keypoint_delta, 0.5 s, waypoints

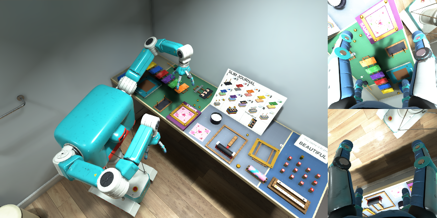R -66 949 522, 0 100 0, 43 0 90, 126, tips 0 -73 123, 72 0 123, 0 72 123, -72 0 123. L 110 876 946, 0 100 1, -43 0 -90, 126, tips 0 73 123, 73 0 123, 0 -73 123, -73 0 123. Base. Camera 1194, 0 77 63, 100 1 0

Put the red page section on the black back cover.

R497499505500499500500499500 L495499506501499499501500500 B495489637
